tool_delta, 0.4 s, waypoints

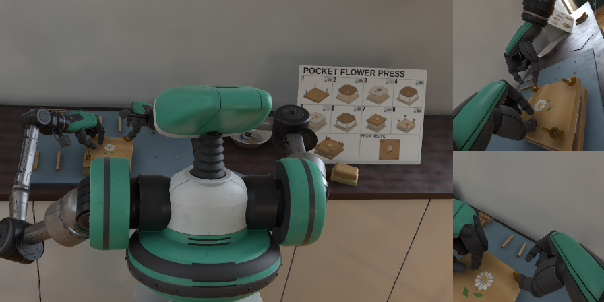R -146 1087 1516, -33 91 23, -22 -31 92, 15, tips 15 26 124, 15 68 125, 6 44 74, -10 40 66, -21 39 59. L -234 1112 1465, 30 91 28, -70 41 -59, 0, tips 15 -37 124, 16 -58 126, 6 -43 75, -10 -40 66, -21 -39 60. Base. Camera 1184, 7 60 80, 99 -12 0

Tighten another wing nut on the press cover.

R500501502499500465499t500500500i500500500m500500500r500500499l500500500 L500504510499501500516t500518503i500500500m500500500r500500499l500500500
